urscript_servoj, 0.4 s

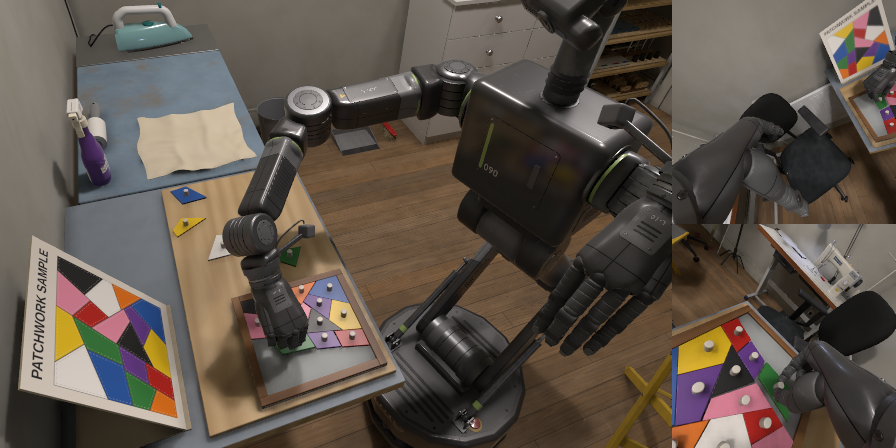R joints 89 22 -99 62 124 -56 -59, 567 -49 47, 0 0 -100, 6 100 0, 1, tips 15 35 125, 16 58 126, 6 44 66, -10 42 59, -22 41 53. L joints 121 63 -67 113 92 -105 50, 389 282 396, 0 0 -100, -100 0 0, 96, tips 15 12 123, 21 -106 124, 4 -106 125, -13 -107 122, -28 -104 102. Torso joints 282. Camera 810 354 819, -45 -55 -71, -80 60 5
servoj([1.5569, 0.3927, -1.7296, 1.0876, 2.1592, -0.9804, -1.0291]) # right
rq_move(253) # right
set_thumb([0.015, 0.035, 0.125]) # right
set_index([0.016, 0.058, 0.126]) # right
set_middle([0.006, 0.044, 0.066]) # right
set_ring([-0.010, 0.042, 0.059]) # right
set_little([-0.022, 0.041, 0.053]) # right
servoj([2.1077, 1.0921, -1.1757, 1.9735, 1.6005, -1.8341, 0.8707]) # left
rq_move(0) # left
set_thumb([0.015, 0.012, 0.123]) # left
set_index([0.021, -0.106, 0.124]) # left
set_middle([0.004, -0.106, 0.125]) # left
set_ring([-0.013, -0.107, 0.122]) # left
set_little([-0.028, -0.104, 0.102]) # left
set_torso([0.282])

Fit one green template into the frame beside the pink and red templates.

servoj([1.5456, 0.4076, -1.7310, 1.1066, 2.1493, -0.9659, -1.0269]) # right
rq_move(254) # right
set_thumb([0.016, 0.042, 0.122]) # right
set_index([0.017, 0.050, 0.124]) # right
set_ring([-0.011, 0.042, 0.059]) # right
set_little([-0.021, 0.040, 0.053]) # right
